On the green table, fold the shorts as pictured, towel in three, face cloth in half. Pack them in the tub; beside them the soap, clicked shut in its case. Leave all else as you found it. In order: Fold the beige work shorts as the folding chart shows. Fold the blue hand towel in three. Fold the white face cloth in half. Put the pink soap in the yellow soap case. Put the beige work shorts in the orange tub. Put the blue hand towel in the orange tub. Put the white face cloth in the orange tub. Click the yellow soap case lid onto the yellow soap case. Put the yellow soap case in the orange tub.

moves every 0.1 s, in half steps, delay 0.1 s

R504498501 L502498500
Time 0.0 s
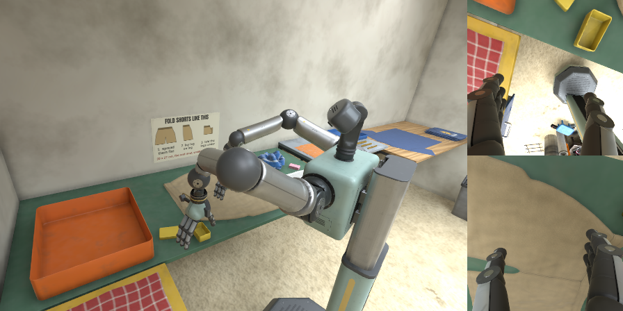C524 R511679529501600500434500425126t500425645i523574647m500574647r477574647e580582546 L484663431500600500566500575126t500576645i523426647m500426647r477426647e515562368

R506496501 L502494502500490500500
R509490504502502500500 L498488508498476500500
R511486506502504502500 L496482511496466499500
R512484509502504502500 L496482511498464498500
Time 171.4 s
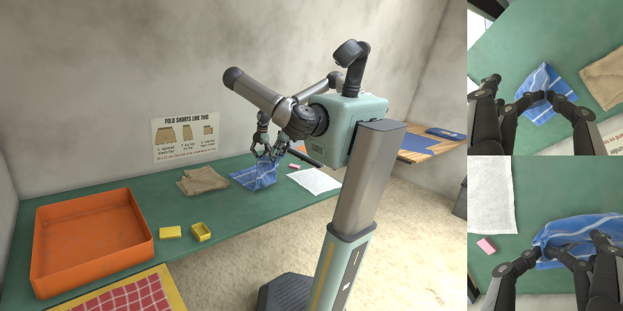C524 R593654603499600500420499440002t500487643i523578645m500507643r477583644e653540618 L552646571499600500401499513000t500510644i523423646m500493645r477423645e510535525

R533554462500496500500 L538552457
R530552464500496500500 L533550460500498500500
R530550466e508554512 L531548462500498500500
R527544469500498500500e508554510 L528542467500498500500
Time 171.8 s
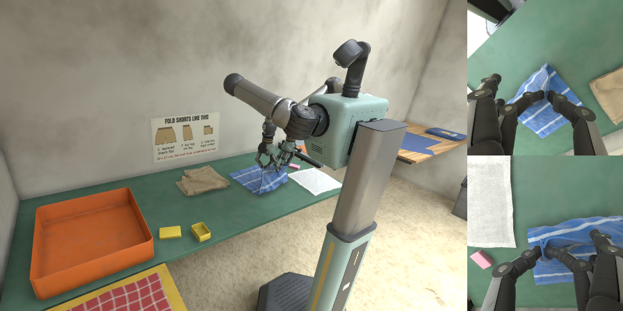C524 R600666595500600500422500438002t500487643i523578645m500507643r477583644e653548620 L559658563499600499401499511000t500510644i523423646m500493645r477423645e511542529

R524540472500498500500 L525538471
R520536476 L522534472500498498500
R517530477500498500500 L518530475
R511516486 L509516486
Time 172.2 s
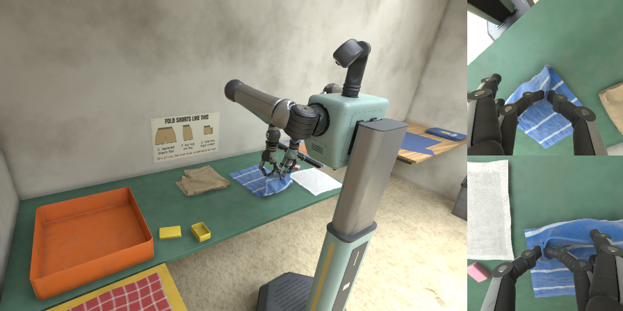C524 R605675590500600500422500437002t500487643i523578645m500507643r477583644e654557621 L565666557500600499400500509000t500510644i523423646m500492645r477423645e512549532

L503504495
R500498498
hold
hold
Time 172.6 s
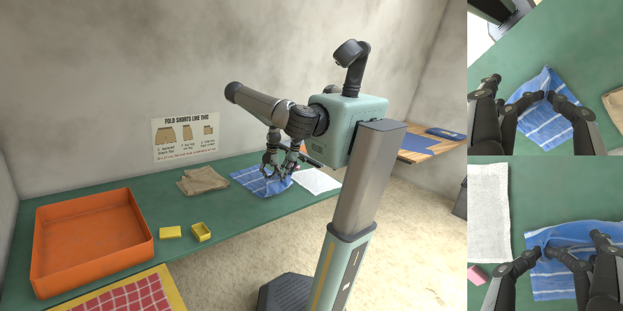C524 R606677588500600500423500437002t500487643i523578645m500507643r477583644e654559621 L565668556500600499400500509000t500510644i523423646m500492645r477423645e512551533

hold
R495502505 L494502507
R491504512e502518500 L486506516502500502500
R486508517e505526503 L483512521
R486510519e503524503 L480514524
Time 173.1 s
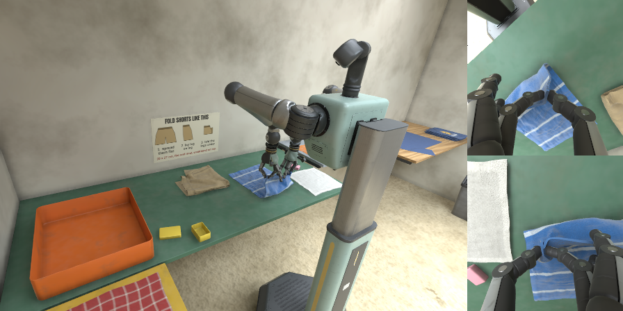C524 R604677590500600500423500437002t500487643i523578645m500507643r477583644e654560621 L564669557499600500400499509000t500510644i523423646m500493645r477423645e512552533

R483512521 L478518528
R484516519 L476522528
R481516522 L475522529e496524499
R481520522 L475528531e493538496
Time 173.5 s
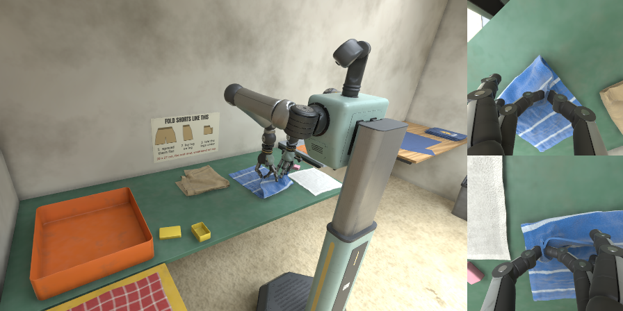C524 R601680595500600500423500437002t500487643i523578645m500507643r477583644e654564621 L559673564499600500400499509000t500510644i523423646m500493645r477423645e512554533

R481522522 L473532531e493538496
R481524522 L473534531
R481526522 L475536531
R483530521 L478538528e502546500
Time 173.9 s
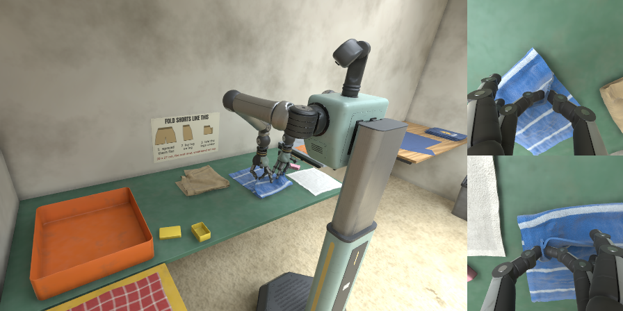C524 R596685600500600500423500437002t500487643i523578645m500507643r477583644e651567621 L553680571499600500400499509000t500510644i523423646m500493645r477423645e511561533

R484528519 L478538524e502548500
R484528515 L479540522
R487528514 L481538521
R489524514e497532495 L484532519
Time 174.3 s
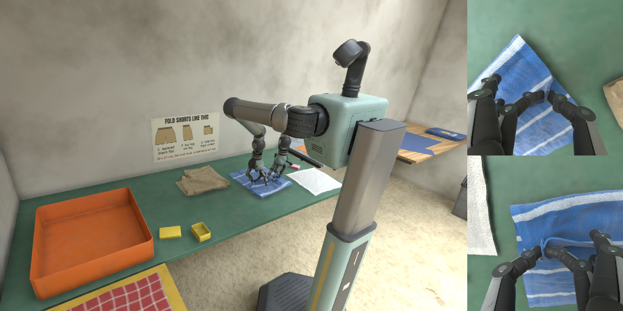C524 R592692605500600500423500436002t500487643i523578645m500507643r477583644e648572619 L548689577499600499400499509000t500510644i523423646m500493645r477423645e512570533

R492522510e499534494 L488530516e506534501
R494518507502500500500 L491524512e505538497
R495508503 L495514505e503524497
hold
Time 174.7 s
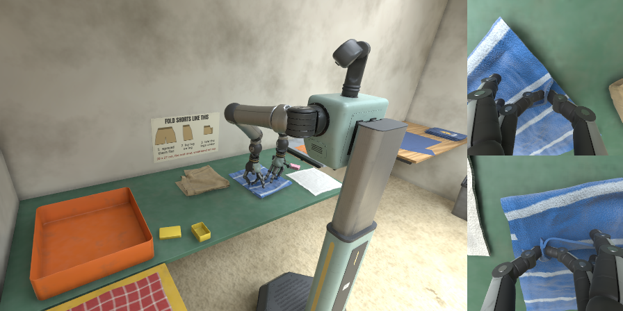C524 R590697607500600500423500437002t500487643i523578645m500507643r477583644e647577618 L544695581499600500400499509000t500510644i523423646m500493645r477423645e513576534

hold
hold
L500498498
hold
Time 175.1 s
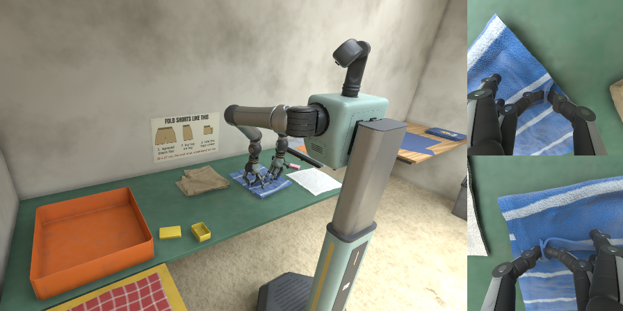C524 R590698607500600500423500436002t500487643i523578645m500507643r477583644e646578618 L544696581499600500400499509000t500510644i523423646m500493645r477423645e513577533

R500502500t500518491i500502499m500477487r500507496 L500500498t500493497i500497498m500510495r500497499
R500504502t500510496i500511494m500488495r500512492 L498504500t500498499i500488493m500504499r500487493
R500506502t500497500i500518489m500505502r500517488 L498508502t500504501i500486492m500495501r500480488
R500506502t500491502i500518489m500513504r500514489 L498508502t500510501i500482489m500489502r500484490
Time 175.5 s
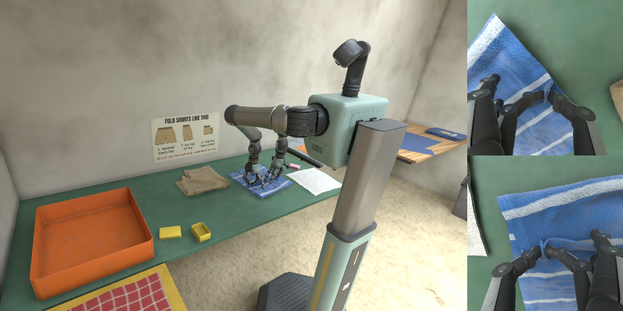C524 R590698608500600500423500436002t500487643i523580644m500507643r477587641e646578618 L544697581499600500400499509000t500510644i523420644m500492645r477419644e513578533

R502504502t500491501i500513491m500515503 L498504500t500512501i500484489m500486502r500487491
R505502503t500492501i500508494m500514503r500507494 L498500500i500488491m500490501r500491493
R507500504t500497501i500506495 L498500500500498500500t500502500m500499500
R507500506t500496500m500509501r500506495 L498500500t500502500m500499500r500497497
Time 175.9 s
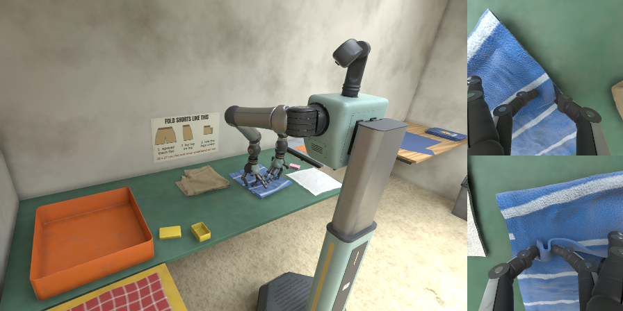C524 R590699609500600500423500436023t500479645i523598632m500520646r477598634e646579618 L543698582499600500400499509022t500520645i523400631m500480647r477400632e513579533

R507500508t500493500m500512500r500502498 L496498501500496500500t500504500m500496500
R506500509t500489500m500515500r500501499 L496498501t500508500m500491500
R506500509t500487500m500517499 L496500501500496500500t500510500m500490500r500497497
R505498507t500491500r500502498 L495500503500496500500r500497497
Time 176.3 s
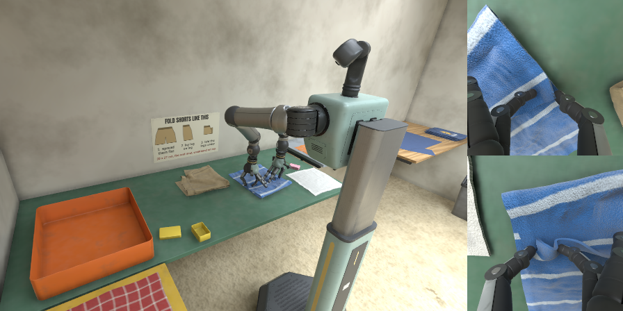C524 R591700611500600500423500436039t500474645i523602629m500530647r477601631e647579618 L542698582499600500400499507029t500524645i523397629m500477647r477400632e513579533

R505500505t500495500m500509499 L495500503500496500500r500497497
R505500507t500502500m500504500 L496500501
R502500511t500502500m500503500 L493500503500496500500t500502500m500498500
R493498515t500497500m500499501r500502498 L491498506t500505500m500495500r500497498
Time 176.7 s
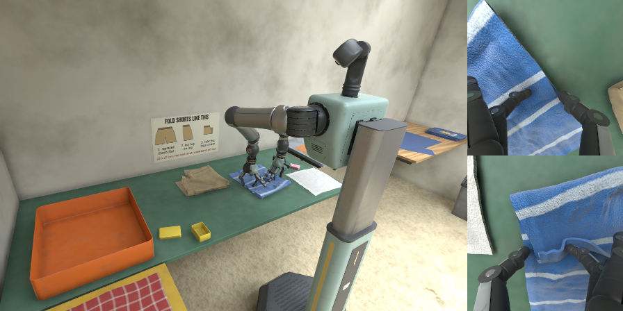C524 R592700612500600500423500436059t500466645i523602629m500542646r477601631e648579619 L541699583499600500400499505043t500531645i523397629m500470647r477401632e514579533

R486496519m500495501 L488496510500496500500t500506500m500494500
R482496525 L487496514500494500500r500496496
R480494526t500497500m500495500 L486494516502492500500r500498498
R480492526t500503500r500502498 L486492516502492500500
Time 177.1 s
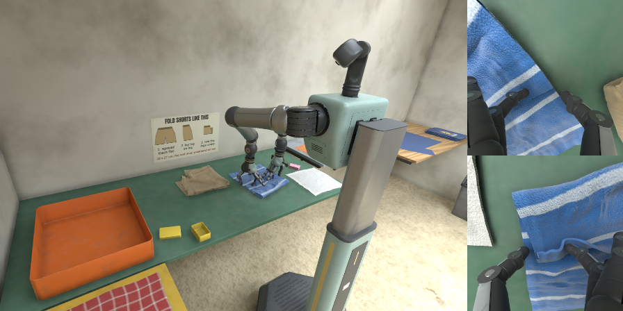C524 R590700617500600500423500436058t500464645i523602629m500540647r477600631e647579618 L538698585499600499400499501053t500536645i523397629m500465647r477399630e514580534

R480488526t500507499i500497503m500492499r500500499 L484488515502490500500
R480486526502500502500t500499500i500501500m500498500r500503497 L486486516502490500500
R480484526m500499500 L486484516502488500500
R480480524503500503500i500501499r500504496 L488482516502486500500
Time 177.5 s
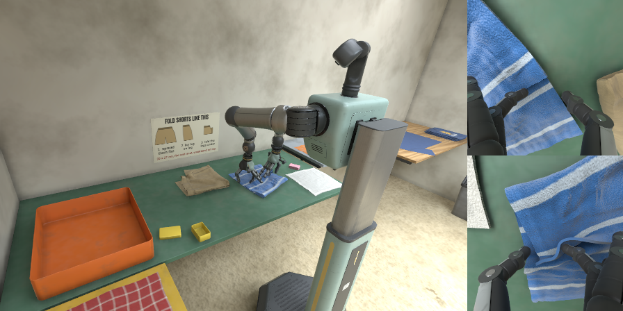C524 R585698623499600501423500436050t500467645i523602630m500534646r477598633e643578617 L535696589499600501400499494055t500537645i523397629m500464647r477397629e514579534

R481478522m500501500r500504496 L490478518504482501500
R481476521503500503500 L492476519504480501500
R481474521503500503500i500502498 L492474519504480501500
R481472521503500503500r500504496e482484496 L494474519506478501500
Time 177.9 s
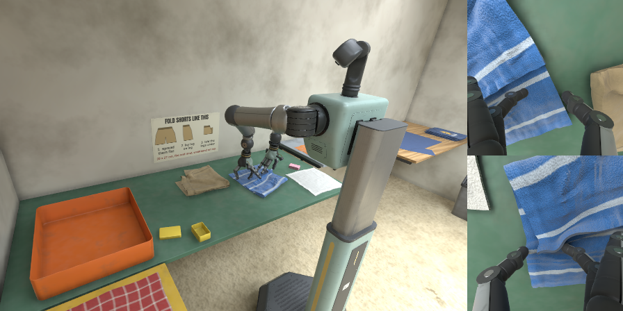C524 R580694629497600502423500436055t500463645i523601631m500535646r477599633e641576617 L533692594499600503402499481055t500537645i523397629m500464647r477397629e514578534

R481472521505500503500 L494474517505476503500
R482472519505500503500 L496476518505476503500
R484474517505500503500 L498476520506476501500e507490508
R484476515505500503500r500504496 L500478518506476501500
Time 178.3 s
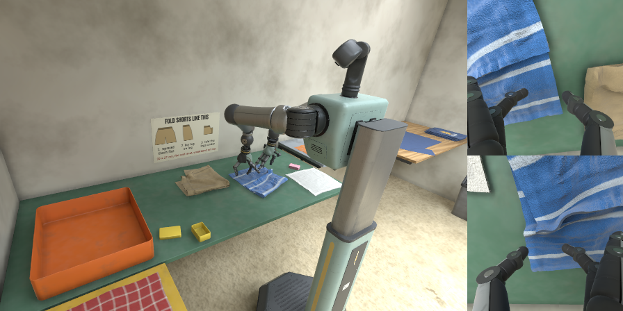C524 R576688634495600506423500436055t500463645i523601631m500536646r477599633e639572616 L531687598497600506407499464055t500537645i523397629m500464647r477397629e513577534

R484476517505500505500 L500478518505476503500
R484478515503500505500 L500480518505476503500
R487480514503500503500 L500482518505478503500
R487482512503500503500r500504496 L499484514505480503500
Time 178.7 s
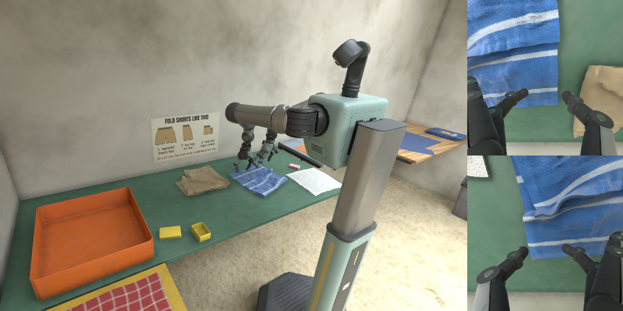C524 R572683638492599509423500436055t500463645i523601631m500536646r477598633e639570616 L531683603494599509415499448055t500537645i523397629m500464647r477397629e514575535

R492488509503500503500 L500488510503486503500
hold
L502498498500498500500
Rr500504496
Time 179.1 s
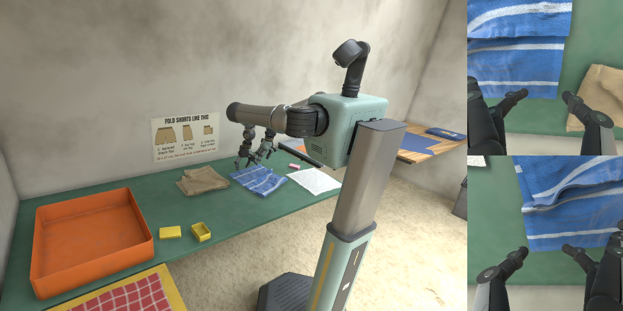C524 R570681640491599511423500436055t500463645i523601631m500536646r477598633e638569616 L530681606491599511421499439055t500537645i523397629m500464647r477397629e515575536

L500498498
hold
hold
R501496496r500504496
hold
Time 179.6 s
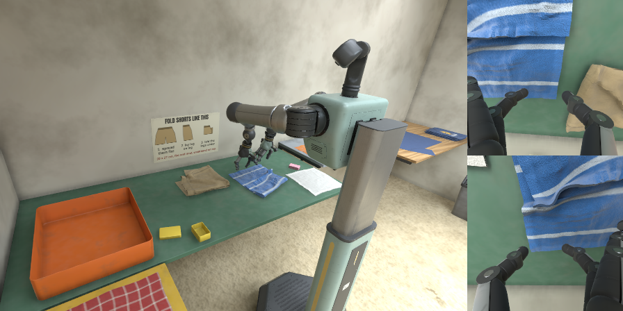C524 R570681640491599511423500436055t500463645i523601631m500536646r477598633e638569616 L530681606491599511421499439055t500537645i523397629m500464647r477397629e515575536

hold
hold
R513494488498500500500r500504496
R523488476498500498500
R531484468497500497500i500502498 L500498498i500501500
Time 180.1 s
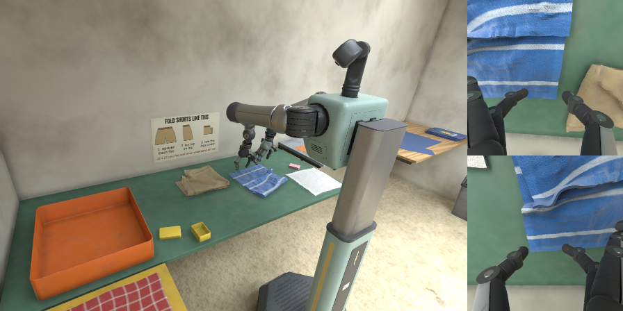C524 R571680639491599510423500437055t500463645i523601631m500536646r477597634e639569617 L530681605491599510421500439055t500537645i523397629m500464647r477397629e515575536

R537484459495498497500i500503497r500506495 Li500501501
R543484450495494497500r500507494
R544482456497496495500i500504496e529480508
R545482454495498495500r500504496e525482509
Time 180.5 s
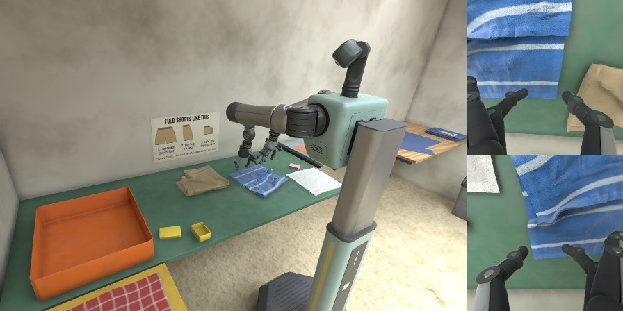C524 R578677632493599508422500437055t500463645i523600632m500536646r477599632e646565619 L530681605491599511421500439055t500537645i523397629m500464647r477398629e515575536

R545484450495500497500i500503497e527486508 Le503506503
R547488451495500497500
R547488453495500495500r500502498
R543490452495500495500i500503498
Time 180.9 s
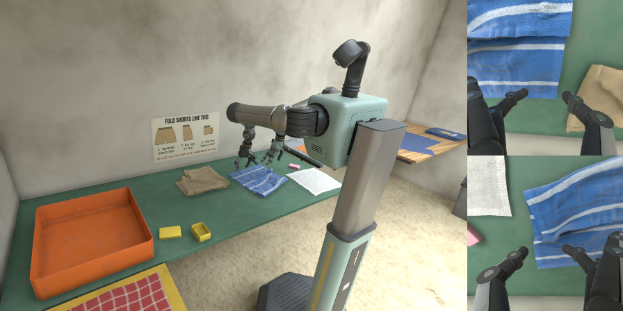C524 R588674622496600505423500437055t500463645i523600632m500536646r477600632e654562621 L530681606491599511421499439055t500537645i523397629m500464647r477398629e515575536

R541492453
R537494459497500497500i500503497
R535496460
R529498467497500497500i500501499
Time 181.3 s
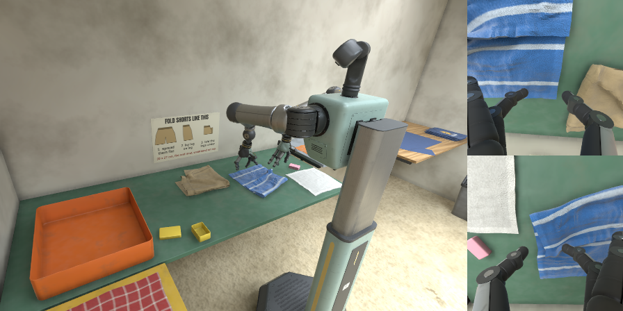C524 R597672612498600502423500437055t500463645i523602630m500536646r477599632e660561622 L530681606491599511421499439055t500537645i523397629m500464647r477398629e515575536

R524498472e508494502
R514498483e502494500
hold
hold
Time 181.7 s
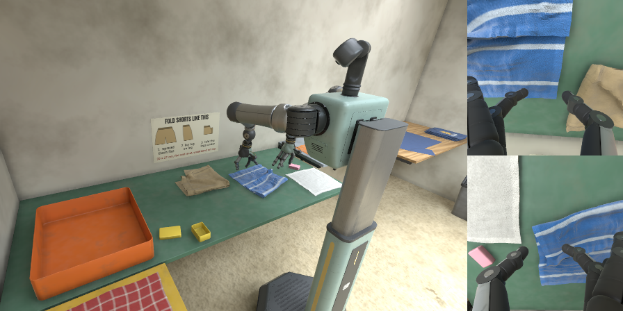C524 R602672607499600501423500437055t500463645i523603629m500536646r477599632e662560623 L530681606491599511421499439055t500537645i523397629m500464647r477398629e516575536

hold
hold
hold
R496508499500498500500
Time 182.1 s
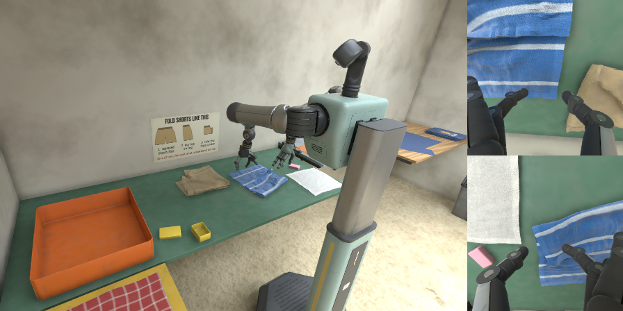C524 R602672607499600500423500437055t500463645i523603629m500536646r477599632e662560623 L530681606491599511421499439055t500537645i523397629m500464647r477398629e515575536

R492520498500496500500
R490530500500494500500
R487534501500494500500
R488538499500494502500
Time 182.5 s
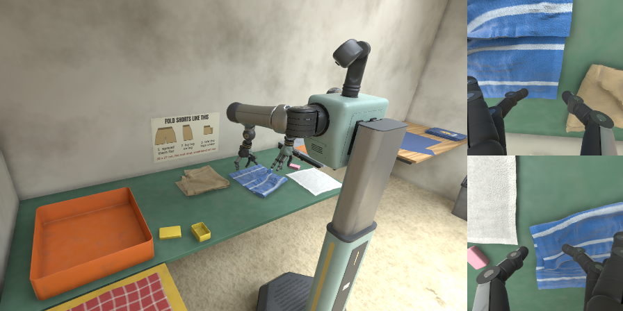C524 R600677607499600500425500434055t500463645i523603629m500536646r477599632e660563622 L530681606491599511421499439055t500537645i523397629m500464647r477398629e515575536

R488542499500494502500
R490546500
R490546500500496502500
R492546500500496502500
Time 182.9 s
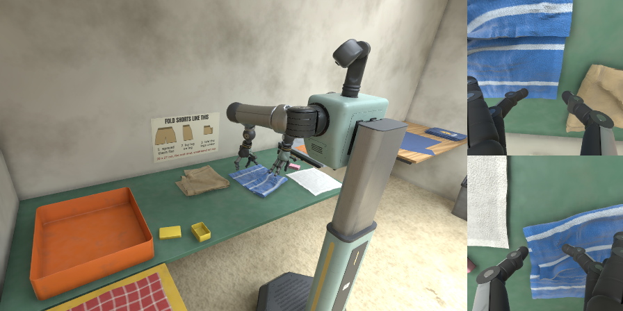C524 R597687607499600499427499432055t500463645i523603629m500536646r477599632e656569622 L530681606491599511421499439055t500537645i523397629m500464647r477398629e515575536

R494546499500496500500e481530492
R495542497500496500500e481526492
R497538497e483524492
R498532498500498502500e491524494
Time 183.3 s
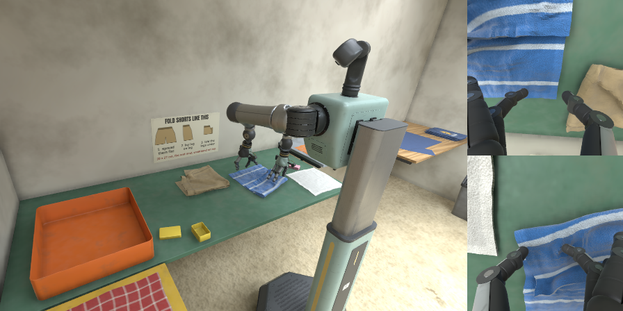C524 R596697607499600499429498429055t500463645i523603629m500536646r477599632e653576620 L530681606491599511421499439055t500537645i523397629m500464647r477398629e515575536

R500526500e493520494
R502516498e493510496
Re492502498
hold
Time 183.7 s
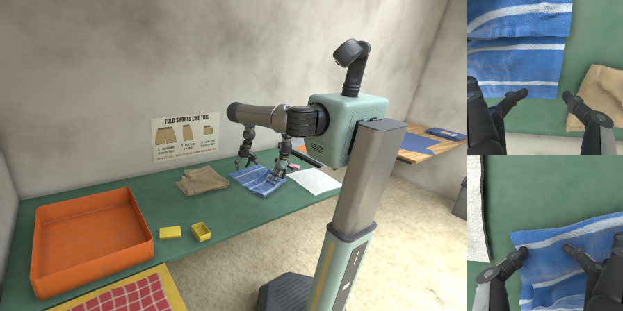C524 R595701607498600499430498429055t500463645i523603629m500536646r477599632e651579619 L530681605491599511421499439055t500537645i523397629m500464647r477398629e515575536

Rt500499500
hold
R505502495t500498501
R508502490500504500500
R514502484498506500500
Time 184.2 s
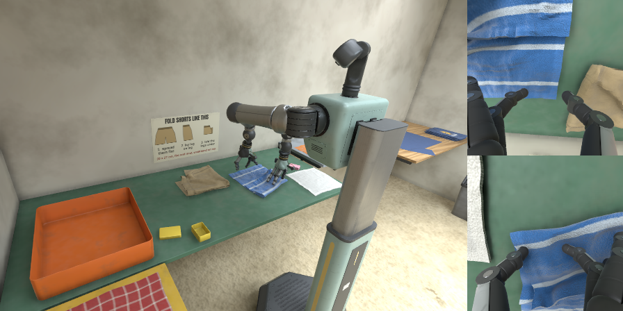C524 R595701607498600499430498429055t500463644i523603629m500536646r477599632e651578619 L530681605491599511421499439055t500537645i523397629m500464647r477398629e515575536

R516502483498506500500
R516504481500506500500
R519504479500508500500m500501501
R519504478498508502500
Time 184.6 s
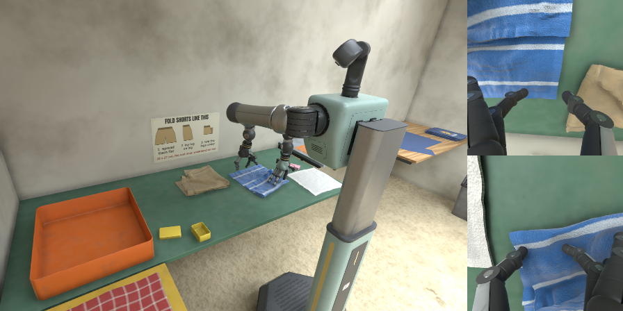C524 R598701605498600499427498432056t500462645i523603629m500536646r477599632e653579620 L530681605491599511421499439055t500537645i523397629m500464647r477398629e515575536

R519504479498508502500
R519504479498508500500
R518504481498508500500
R516504481498506500500t500501500
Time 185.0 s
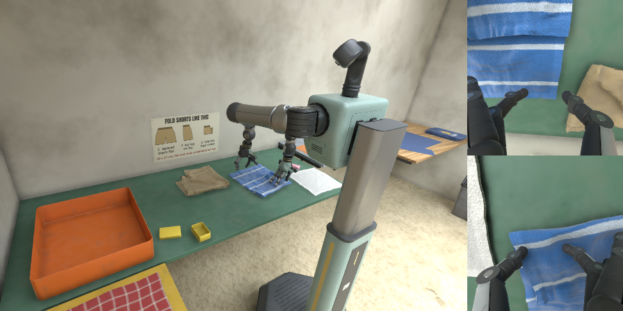C524 R601701601498600499423498436057t500462645i523603629m500536647r477599632e656580620 L530681605491599511421499439055t500537645i523397629m500464647r477398629e515575536

R514502484500504500500
R510490490
R507474495498502500500
R502458502m500499500
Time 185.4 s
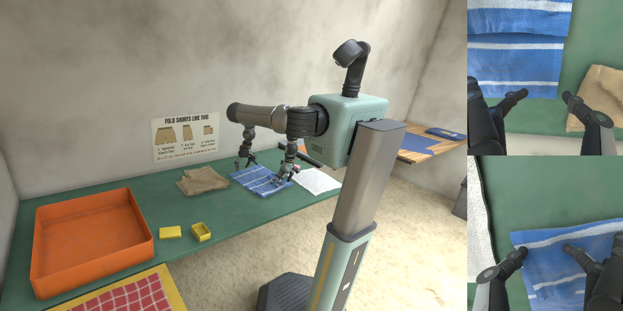C524 R603700599498600500421498439057t500462645i523603629m500537647r477599632e657580620 L530681605491599511421499439055t500537645i523397629m500464647r477398629e515575536

R499446506500500500500
R496442511502498498500
R492442519e495460503
R489446522500498498500e497458503
